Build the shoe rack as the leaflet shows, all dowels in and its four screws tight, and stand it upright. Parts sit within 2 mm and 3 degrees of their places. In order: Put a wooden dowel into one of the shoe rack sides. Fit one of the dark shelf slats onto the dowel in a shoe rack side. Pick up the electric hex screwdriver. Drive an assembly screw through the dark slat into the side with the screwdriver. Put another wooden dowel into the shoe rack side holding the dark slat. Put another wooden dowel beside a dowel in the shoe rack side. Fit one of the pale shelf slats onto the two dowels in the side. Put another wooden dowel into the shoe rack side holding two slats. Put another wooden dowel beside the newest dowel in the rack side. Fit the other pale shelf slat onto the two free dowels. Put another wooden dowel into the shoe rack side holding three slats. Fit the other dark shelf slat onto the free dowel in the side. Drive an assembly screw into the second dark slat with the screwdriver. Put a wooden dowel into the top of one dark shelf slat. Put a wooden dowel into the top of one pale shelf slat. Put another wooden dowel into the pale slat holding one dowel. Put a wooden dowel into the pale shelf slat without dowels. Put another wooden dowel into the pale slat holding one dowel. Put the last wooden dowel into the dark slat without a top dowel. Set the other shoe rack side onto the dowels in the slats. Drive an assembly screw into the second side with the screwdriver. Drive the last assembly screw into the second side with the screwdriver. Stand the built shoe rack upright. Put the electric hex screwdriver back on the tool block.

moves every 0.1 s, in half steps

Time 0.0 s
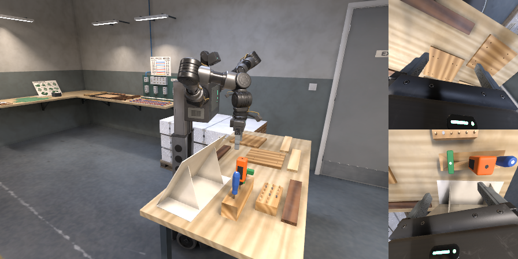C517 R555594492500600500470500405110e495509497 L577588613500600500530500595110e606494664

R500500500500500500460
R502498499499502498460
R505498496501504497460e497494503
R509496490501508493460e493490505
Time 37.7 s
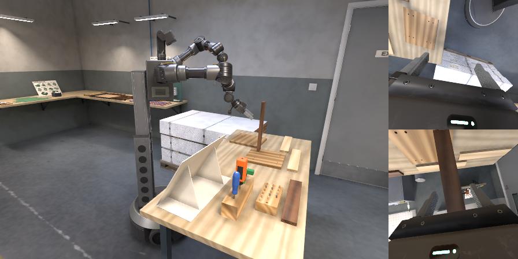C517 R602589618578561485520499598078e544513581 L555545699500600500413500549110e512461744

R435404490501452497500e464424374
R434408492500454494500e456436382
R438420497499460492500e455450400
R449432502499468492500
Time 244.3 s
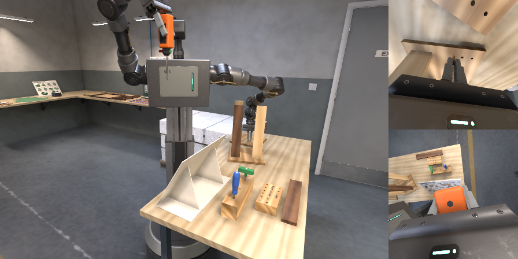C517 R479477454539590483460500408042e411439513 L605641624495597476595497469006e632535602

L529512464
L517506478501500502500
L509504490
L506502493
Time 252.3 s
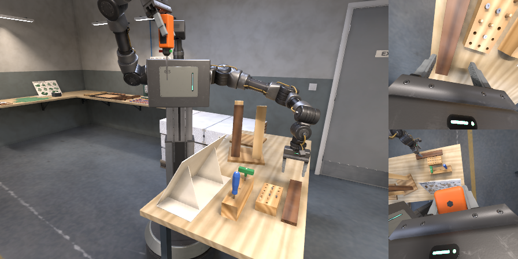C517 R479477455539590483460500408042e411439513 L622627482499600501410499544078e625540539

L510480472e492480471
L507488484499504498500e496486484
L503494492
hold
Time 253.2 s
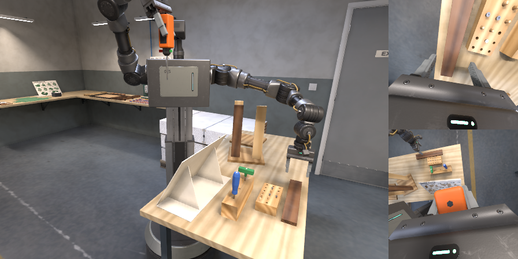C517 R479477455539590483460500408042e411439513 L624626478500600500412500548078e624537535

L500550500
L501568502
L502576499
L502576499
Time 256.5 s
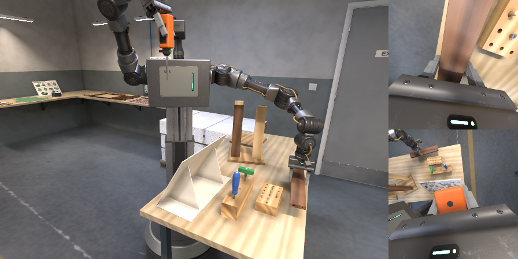C517 R479477455540590483460500408042e411439513 L632639487500600500408500539060e624544538

L568434576500478500500
L565434575500478500500
L558440567500480500500
L548448558500482500500
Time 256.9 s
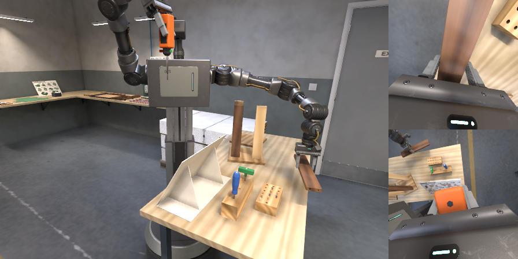C517 R479477455539590483460500408042e411439513 L644628499500600500404500527060e632535553

L538460545500488500500
L528470532498492501500
L518482518498494501500
L510488513500496500500
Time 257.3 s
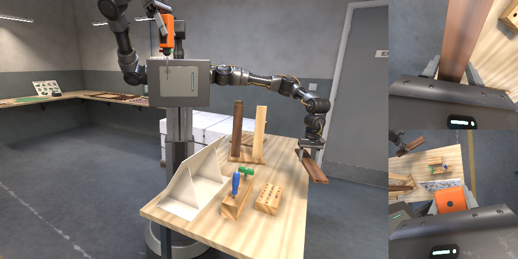C517 R479477455539590483460500408042e411439513 L650622506500600499402500519060e634530560

hold
L501496502
hold
hold
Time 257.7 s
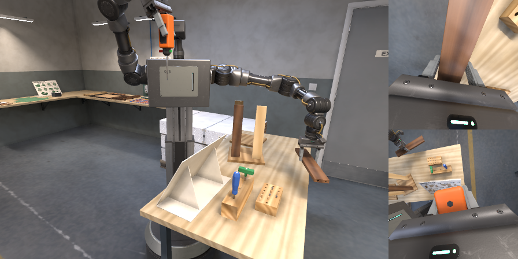C517 R479477455539590483460500408042e411439513 L651622507500600500402500519060e634530561

hold
B500500496
B500500484
L498496501 B500500467
R491498499 L495496498 B500500451
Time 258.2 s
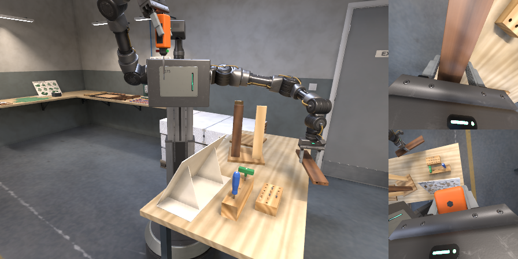C517 R474477455538590481456500410042e408439516 L647622500500600500403500523060e633530554

L493494494 B500500439
B500500433
B500500432
B500500436
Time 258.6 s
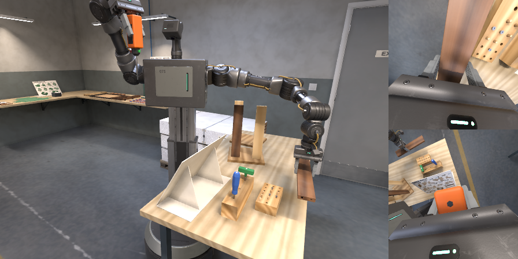C517 R446477457534590474439500420042e395439530 L626622468500600500409500542060e623530524

L502498504 B500500445
B500500457
L502498504 B500500474
L503498503 B499500490
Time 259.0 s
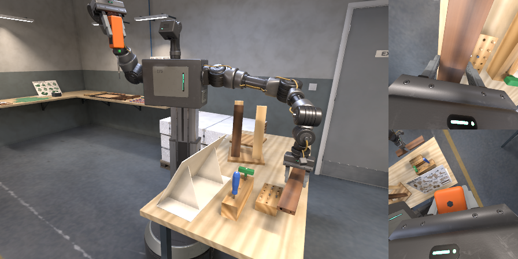C517 R429477463531590470430500429042e387439541 L608622450500600500415500553060e613530506

R505498502 L506500504 B495500499
B487500502
B478500501
B469500501
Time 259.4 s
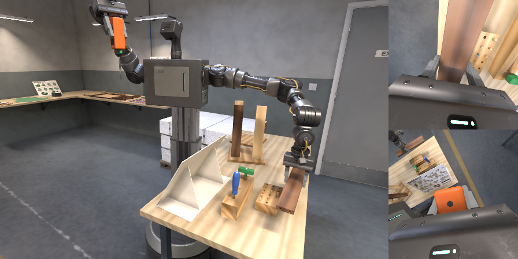C517 R431478466531590470429500429042e389439546 L610623454500600500415500553060e614530510

B462500501
L499492507 B454500502
B449500501
B442500501
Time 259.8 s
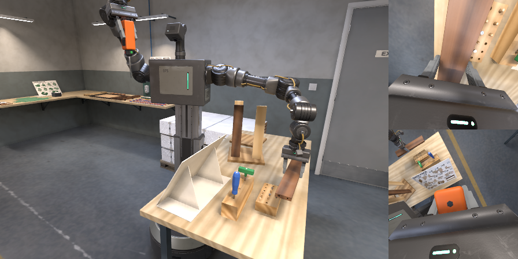C517 R436477485531590470430500429042e394439564 L616622473500600500415500553060e620530529

B438500501
B434500501
B432500501
B428500501
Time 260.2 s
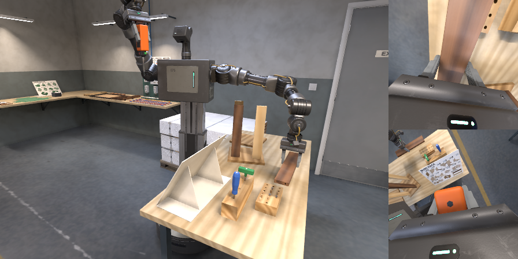C517 R445477512531590470430500429042e402439590 L624622500500600500415500553060e628530556

B428500501
B428500501
B429500501
B433500501
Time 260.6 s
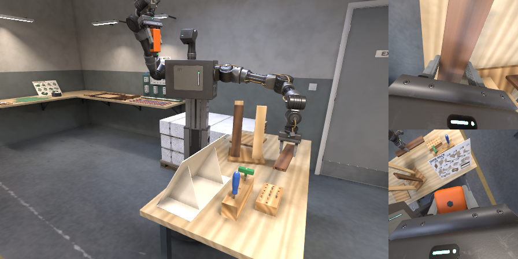C517 R453477538531590470430500429042e411439620 L632622526500600500415500553060e637530586

B436500501
B439500501
B445500501
B451500501
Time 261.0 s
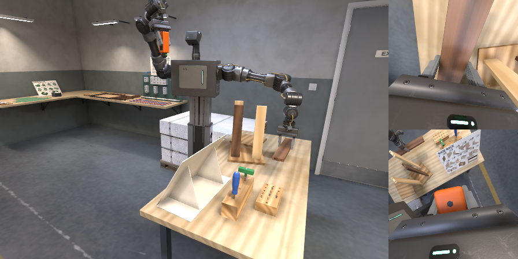C517 R461477567531590470430500428042e418439644 L640622555500600500415500552060e644530611

B457500501
B464500501
B472500500
B480500500
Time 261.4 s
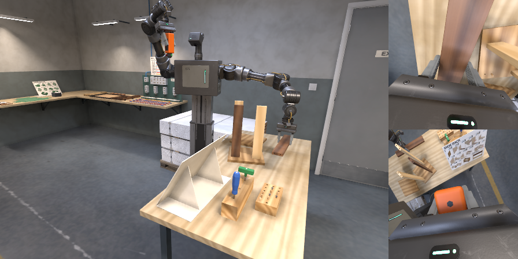C517 R466477582531590470430500428042e423439659 L645622571500600499415500552060e649530627

B489500500
B497500502
B500500507
R498500494 B501500517
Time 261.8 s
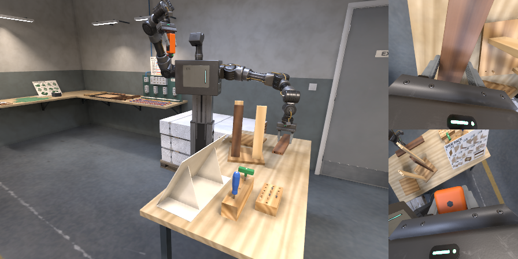C517 R467477585531590470431500428042e424439661 L646622574500600499414500552060e650530631

B500500528
L505496507 B500500539
R507494508 B500500548
L504498505499498503500 B500500556
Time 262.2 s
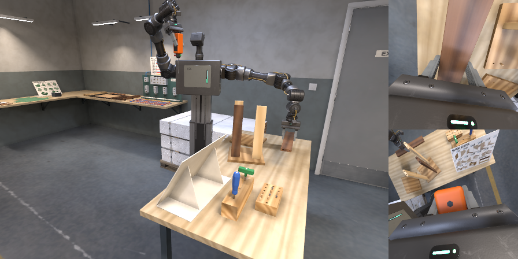C517 R482477580534590474439500421042e430439652 L661622590500600500409500542060e658530646

R503498501 B500500562
L500498500 B500500569
L499498503 B500500574
B500500578
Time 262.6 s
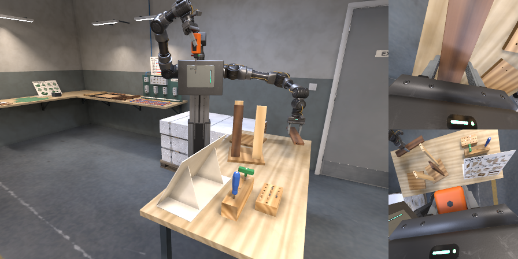C517 R509477576539590481456500410042e444439637 L683622622499600500403500522060e669530677

R500496506 B500500581
B500500581
B500500581
B500500581
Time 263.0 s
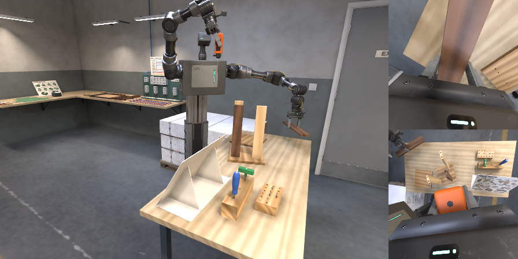C517 R542477580542590491479500402042e464439623 L699622666499600499400499498060e673530715

B500500579
B500500573
B500500568
B500500564
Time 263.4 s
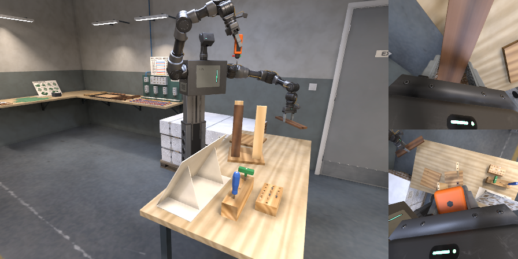C517 R571477590543590500501500400042e485439615 L705622709500600499403499476060e668530751

B500500557
L499496498 B500500547
R495498498 L498496496 B499500538
B499500529
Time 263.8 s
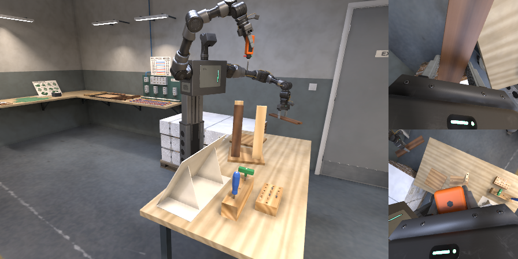C517 R588477600542590507516500401042e500439612 L704622737500600499407499462060e661530774

B500500519
R493496499 B501500509
R494498496 L498496496502502499500 B506500502
B518500500
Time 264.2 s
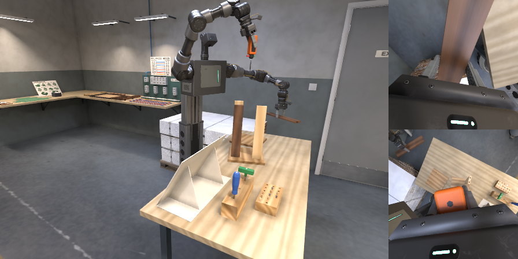C517 R592477603542590508519500402042e503439611 L703622744500600499409500459060e659530778

B533500499
L505502491 B546500499
B555500499
B559500500
